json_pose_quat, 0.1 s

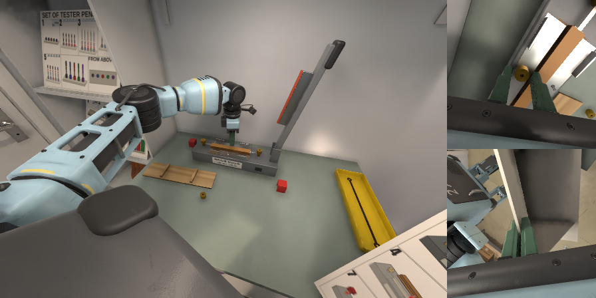R 353 -311 281, -41 28 -87, 72 -49 -50, 3. L 632 348 91, 1 -1 -100, -79 -61 0, 29. Base. Head 37 39. Camera 173 51 484, 62 46 -63, 60 -80 0
{"right": {"position": [0.353, -0.311, 0.281], "rotation": [0.228, -0.854, -0.452, 0.121], "gripper": 0.003}, "left": {"position": [0.632, 0.348, 0.091], "rotation": [0.004, 0.897, -0.442, 0.007], "gripper": 0.029}, "base": [0.000, 0.000, 0.000], "head": [0.641, 0.681]}

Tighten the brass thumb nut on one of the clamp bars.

{"right": {"position": [0.352, -0.311, 0.282], "rotation": [0.230, -0.853, -0.452, 0.123], "gripper": 0.000}, "left": {"rotation": [0.004, 0.897, -0.441, 0.007], "gripper": 0.000}, "head": [0.640, 0.680]}
